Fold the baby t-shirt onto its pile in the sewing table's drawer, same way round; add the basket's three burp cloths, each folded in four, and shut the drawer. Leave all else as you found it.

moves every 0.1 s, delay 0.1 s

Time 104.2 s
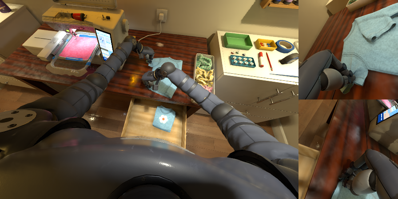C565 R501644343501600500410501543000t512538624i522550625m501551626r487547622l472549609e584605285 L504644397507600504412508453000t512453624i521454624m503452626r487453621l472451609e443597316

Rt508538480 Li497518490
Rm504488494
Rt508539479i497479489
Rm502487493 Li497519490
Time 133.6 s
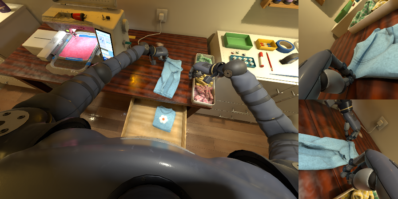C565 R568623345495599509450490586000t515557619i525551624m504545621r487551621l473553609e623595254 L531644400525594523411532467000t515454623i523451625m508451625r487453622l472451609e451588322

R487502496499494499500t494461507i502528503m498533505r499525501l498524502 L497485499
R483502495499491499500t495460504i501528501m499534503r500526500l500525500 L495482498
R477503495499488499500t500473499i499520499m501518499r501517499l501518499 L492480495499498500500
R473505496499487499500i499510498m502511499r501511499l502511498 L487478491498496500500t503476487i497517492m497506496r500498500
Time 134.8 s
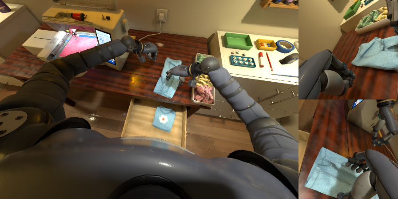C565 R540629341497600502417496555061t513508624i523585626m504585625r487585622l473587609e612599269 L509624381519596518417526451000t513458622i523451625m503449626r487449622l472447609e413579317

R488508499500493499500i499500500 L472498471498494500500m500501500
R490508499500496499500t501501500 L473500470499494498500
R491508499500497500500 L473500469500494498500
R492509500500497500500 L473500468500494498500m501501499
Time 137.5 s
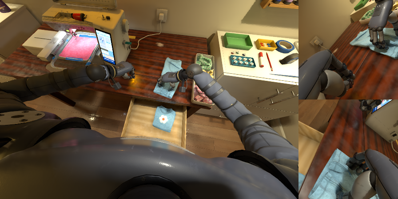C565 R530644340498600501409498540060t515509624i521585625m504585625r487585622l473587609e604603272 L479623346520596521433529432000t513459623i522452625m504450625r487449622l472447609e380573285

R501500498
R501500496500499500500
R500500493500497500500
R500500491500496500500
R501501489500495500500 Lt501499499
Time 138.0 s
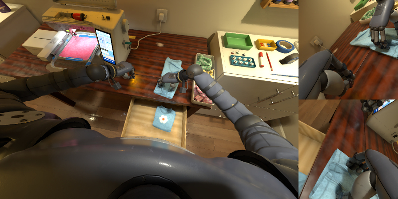C565 R530643339498600501408498538060t515509624i521585625m504585625r487585622l473587609e605603271 L479623346520596521433529432000t513459623i522452625m504450625r487449622l472447609e380573285

R501501486500494500500
R500500485499494500500
R500500486499494500500
R500500486500494500500
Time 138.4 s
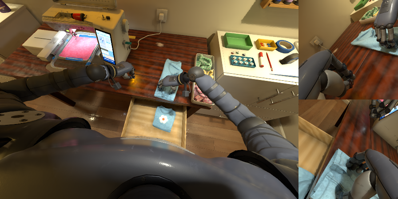C565 R531644333498600501405498530060t515509624i521585625m504585625r487585622l473587609e607603269 L479623346520596521433529432000t513459622i522452625m504450625r487449622l472447609e380573285

R501500487500495500500
R501500488500495500500
R501500490500496500500
R500500493500497500500
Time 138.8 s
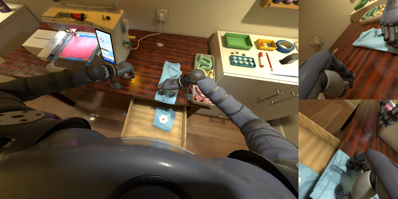C565 R531644327498600501403498522060t515509624i521585625m504585625r487585622l473587609e609603267 L479623346520596521433529432000t513459622i522452625m504450625r487449622l472447609e380573285

R500500495500498500500
hold
hold
hold
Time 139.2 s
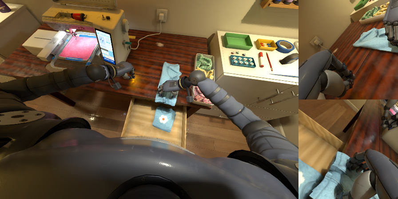C565 R531644325498600501402498519060t515509624i521585625m504585625r487585622l473587609e610603266 L479623346520596521433529432000t513459622i522452625m504450625r487449622l472447609e380573285

R500500500
R500500498500499500500 Li501498501
R499500494500498500500
R498500491500498500500
R499500493
hold
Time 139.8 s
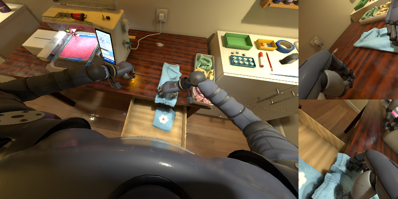C565 R531643323498600501401498517060t515509624i521585625m504585625r487585622l473587609e611603265 L479623345520596521433529432000t513459622i523450626m504450625r487449622l472447609e380573285

Lt500498500
Li499501500
R500499500
R500488499500501502500
R501476497500503503500
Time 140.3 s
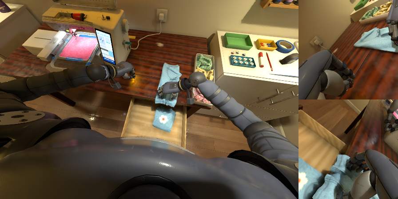C565 R531643322498600501401498517060t515509624i521585625m504585625r487585622l473587609e611603265 L479623346520596521433529432000t513458622i522450626m504450625r487449622l472447609e380573285

R502481497 Lt500498500
R501493499500501501500
hold
hold
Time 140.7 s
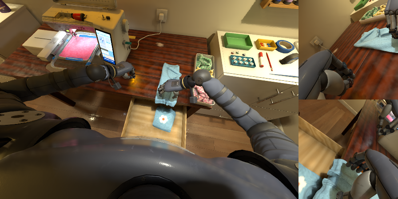C565 R531636321495600501402495520060t515509624i521585625m504585625r487585622l473587609e613601264 L479623346520596521433529432000t513458623i522450626m504449625r487449622l472447609e380573286

Li499502499
R500500499t500506500i500494500m500494501r500494500l500494500 L500500499501500499500t500499500i500501500m500501500r500499500
R501498498501502501500t500512500i500488500m500488501r500488500l500488500 L500500497t500506501i501493502m500494501r500493501l499493501
R503496497502504503500i500489500m500488500r500489500 L500500494502500498500t500515501i501485501m500486500r500483501l499486501
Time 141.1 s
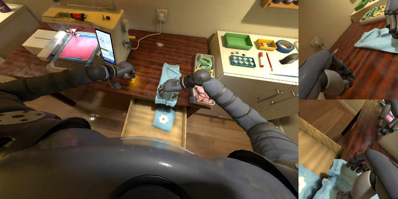C565 R531636321495600501402495520054t515512625i521581626m504582625r487581622l473582609e613601264 L479623345521595521433530432000t513458623i522449626m504449626r487449622l472447609e380573285

R504495495503505505500t500506499i500497499m500499499r500495500l500496500 L499501491503499497500t500520501i500482501m500483501r500480501l500485500
R505494493503507506500t500499500i500498500m500498500r500499500 L499502489504499496500t501515500i499485499m500488499r500487499l501488499
R506493492503509507500t500503500i500497500m500498500r500499500l500499500 L501502486505499496500i499491499m500491500r500494499l501492499
R506493491504510508500t501516497i499490499m500493499 L502503484506499495500m500495499l501495500
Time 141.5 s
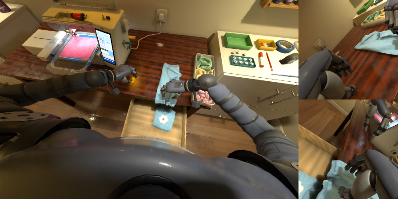C565 R533634319487599506405486529039t515520624i521574625m504574625r487574622l473576609e616601257 L479623341525593526435537433031t513477624i522430627m504432626r487429622l472430609e378574281

R507493491505510509500t500501500i500499500m500499500 L502504483506499495500t501501500e496505485
R507494490505511509500t499497500 L503504483505499495500l500499500e496507484
R506496491505511509500 L504504484505500494500i500500499e499511482
R505497491505510509500 L504505485506499494500e500514479
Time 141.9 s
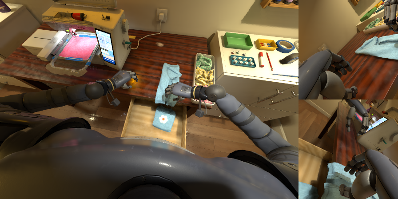C565 R535631315476596516414471543033t515523624i521571625m504572625r487573622l473575609e622600244 L480624334532588534440547436036t514479624i521428626m504428625r487428622l472426609e376576274

R505497491505510509500 L505505485506499495500e502517477
R506498491504511509500 L506505485506499495500e504519475
R506499491504511509500 L506505485506499494500
R505500491505511509500 L506505486506499495500
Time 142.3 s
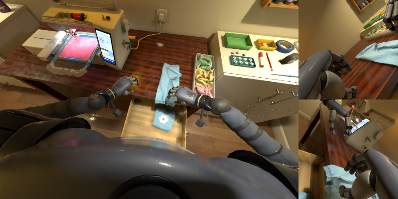C565 R537629312466590527427457553035t515522624i521571625m504572625r487573622l473575609e625598230 L483626328539581543445558440036t514479624i521428625m504428625r487428622l472426609e377584264

R504500491506510508500 L507505486506499495500
R503501491507510507500 L508506486506498495500
R503503490508511506500 L509506485505498495500
R504503489508511505500 L510505485505498495500
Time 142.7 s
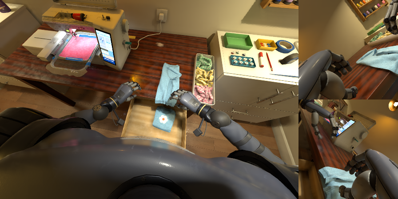C565 R539629308461582542443443559035t515522624i521571625m504572625r487573622l473575609e623598216 L486629322544574551452567444036t514479624i521428625m504428625r487428622l472426609e382594249

R504504489508511505500 L511505485506498495500e532525448
R504506490508510505500 L511506485505498496500e537522447
R503506491507509505500 L511507487504498497500e526512466
R502505492506508504500 L511506489504498497500e507503494
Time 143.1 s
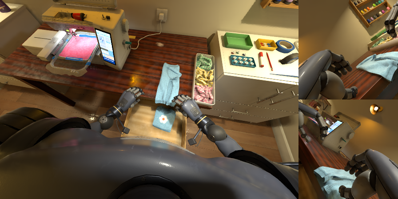C565 R541631305463573557457432559035t515522624i521571625m504572625r487573622l473575609e615600200 L491630315547567557458574448036t514479624i521428625m504428625r487428622l472426609e396604227

R502507493506508504500 L512506489504499496500e497501510
R502509493508510504500 L514507488504499495500
R502510492508511505500 L516508487505498495500
R502511492508510506500 L517509488506498496500
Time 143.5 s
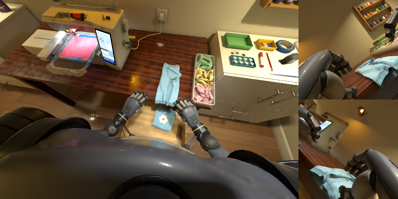C565 R542634301467563570471423556035t515522624i521571625m504572625r487573622l473575609e607601190 L497634310550560563464580452036t514479624i521428625m504428625r487428622l472426609e398606227

R501512493509510506500 L519511490505498496500
R500513496508511505500 L520513492505498495500
R498515498507509504500 L519516493505499496500
R497519500506505502500 L517519495505500497500
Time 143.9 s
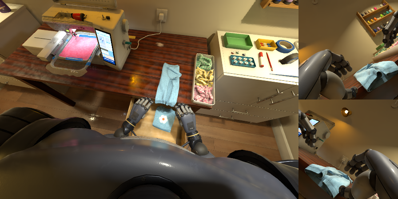C565 R543639299474551582486414550035t515522624i521571625m504572625r487573622l473575609e598604185 L506638306551551569472586458036t514479624i521428625m504428625r487428622l472426609e403611231

R497519501505501500500 L514519497504500498500
R497516502503500499500 L511516498503500500500
R498511502 L507511498
R498505500501500500500
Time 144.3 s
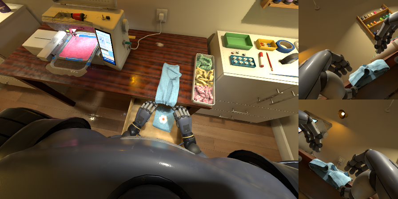C565 R542646300476546586488411544035t515522624i521571625m504572625r487573622l473575609e594609188 L511646305552545572473589463036t514479624i521428625m504428625r487428622l472426609e409616235

L500501500
hold
hold
R503500501t500494501i500506500m500505500r500505500l500505500 L498500502501500499500t501505500i500495500m500495500r500494500l500494500
R506501502501500500500 L496501503502501498500
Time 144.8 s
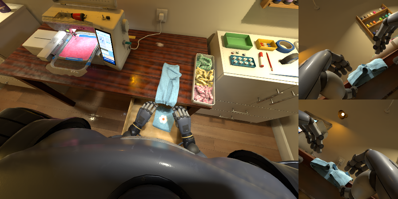C565 R541647300476545586488411543035t515522624i521571625m504572625r487573622l473575609e593609189 L512646305552546572473589463036t514479624i521428625m504428625r487428622l472426609e410617236

R508502504503499501500 L495501506502501498500
R509502505504499502500 L493501509503500498500e498500507
R511503507506499502500 L492502511505500497500e498501510
R511503510507499502500 L492502513505501496500e499502515
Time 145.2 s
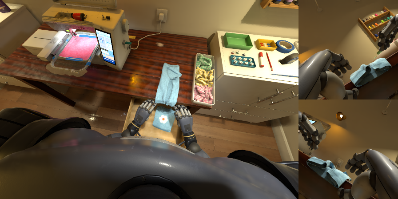C565 R545647301475541588489409540046t515516625i521577625m504577625r487577622l473579609e596610192 L510647307554541573476591467045t515483624i522423625m504423625r487422622l472420609e409617239

R509503513506499501500 L494502515505501496500
R507502515505500501500 L497502516504501497500
R505501515503500501500 L500502517502500498500
R502501515 L502501516501500499500
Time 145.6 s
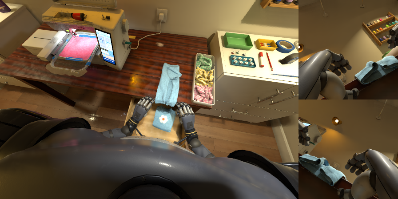C565 R549648307473532591491405531046t515516625i521577625m504577625r487577622l473579609e597613199 L507647314557533575480595474045t515484624i522423625m504423625r487422622l472420609e409618246

R498501513 L506500512
R493499510 L510500507
R488499506 L513500502
R485499503 L515500498
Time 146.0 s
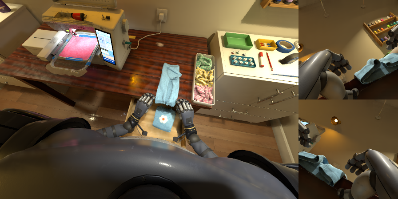C565 R548648313473531591491405530046t515516625i521577625m504577625r487577622l473579609e596616203 L510647319558531576481595475046t515484624i522423625m504423625r487422622l472420609e412620249

R486499502 L514499497
R489499502 L512499498
R492500502 L509500498
R495500501 L506500499
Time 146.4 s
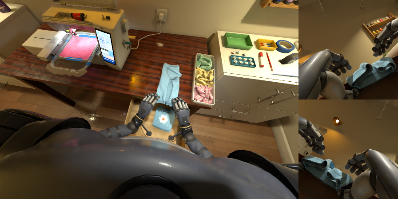C565 R542648314473531591491405530046t515516625i521577625m504577625r487577622l473579609e592618204 L516647319557531576481595475046t515484624i522423625m504423625r487422622l472420609e417622249

R497500500
hold
hold
hold
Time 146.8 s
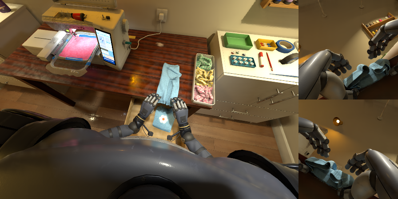C565 R540648314473531591491405530046t515516625i521577625m504577625r487577622l473579609e591618204 L517647318557531576481595475046t515484624i522423625m504423625r487422622l472420609e418622249

R500499500t500508500i500495500m500495500r500495500l500496500 Lt500495500i499504500m500505500r500505500l500504500
L500499499
Rt500507500i500495500m500495500r500495500l500496500 Li500504500m500505500r500506500l500504500e501500496
Rt500506500i500495500m500495500r500494500l500496500 Lt500497500i500504500m500505500r500506500l500505500
Rt500506500i500495500m500495500r500494500l500496500 Lt500497500i500504500m500505500r500506500l500505500
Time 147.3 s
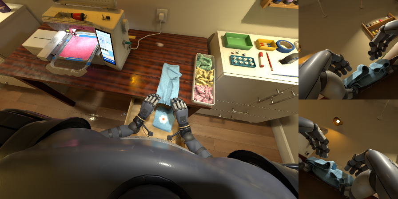C565 R540648314473531591491405530033t515524625i521572625m504572625r487572622l473575609e591618204 L517647318558531576481595475036t515479624i521428625m504428625r487428622l472425609e418622248

Rt500506500i500495500m500495500r500494500l500495500 Lt500497500i500504500m500505500r500506500l500505500
Rt500506500i500495500m500495500r500494500l500495500 Lt500497500i500504500m500505500r500506500l500505500
Rt500506500i500495500m500495500r500494500l500495500 Lt500497500i500504500m500505500r500506500l500505500
Rt500506500i500495500m500495500r500494500l500495500 Lt500497500i500504500m500505500r500506500l500505500
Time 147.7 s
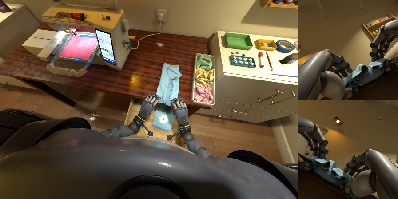C565 R540648314473531591491405530019t515531625i521565625m504565626r487564622l473569609e591618204 L517647318557531576481595475027t515476624i521433625m504435625r487436622l472431609e418622248

Rt500506499i500495500m500494500r500494500l500495500 Lt500496500i500504500m500505500r500506500l501506500
Rt500506499i500495500m500494500r500494500l500495500 Li500504500m500505500r500506500l501506500
Rt500506500i500494500m500494500r500494500l500495500 Lt499496500i500504500m500505500r500506500l500506500
Rt500505500i500494500m500494500r500494500l500495500 Lt499496500i500504500m500505500r500506500l500505500
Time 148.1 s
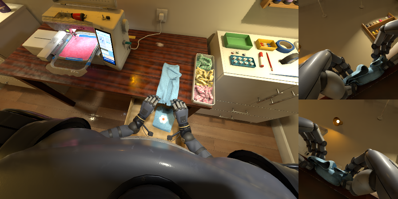C565 R540648314473531591491405530007t515537625i521560626m504559626r487556622l473562609e591618204 L517647318557531576481595475017t516472624i521438625m504441625r487444622l473439609e418622248

Rt500506499i500493499m500493499r500494499l500494500 Lt500496500i500504500m500505500r500506500l500506500
Rt500506499i500492499m500492499r500493499l500494500 Lt500496500i500504500m500505500r500506499l500506500
Rt500505499i499492499m500496499l500494500 Lt500495500i500504500m500506499r501505499l500506500
Rt501513496i499493497m500494497l500493500 Lt500495500i500505500m500507499l500506500
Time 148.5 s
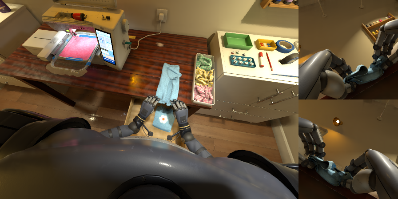C565 R540647314473531591491405530005t515536626i522556627m504556627r486551623l472555609e591618204 L517647318557531576481595475008t515468624i521443625m504446626r487451622l472446610e418622248

Rt502529489i498485494m501490495r502495498 Lt500495500i500505500m500507499
Rt504541480i498479490m501486493r502493497 Lt500494500i500506500m501502499r500501500
Rt505543477i498476489 Lt500493499i500506499
Rm501485492 Lt500491499i500508498
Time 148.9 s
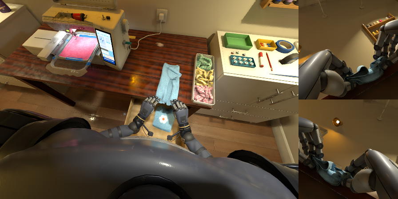C565 R540647314473531591491405529002t515538626i521556627m503556627r487550623l472549610e591618204 L517647318557531576481595475004t515466625i521446627m504447627r488453622l472451610e418622248

Lt501488496m500507497
Lt502474490i498515494m501511495r501503498
Rt506542477m505486493r502493497 Lt504461481i497522490m501515493r501505498
Lt505459478i497524488m501516492
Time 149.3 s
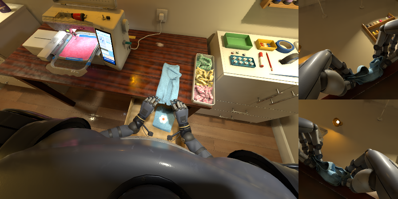C565 R540647314473531591491405529002t515539625i521556627m500555627r487550623l472549609e591618204 L517647318557531576481595475002t515464625i521447626m504447627r488453621l472451610e418622248

R500502501
R500501500m500485492 L500501500r501503498
hold
R500501500
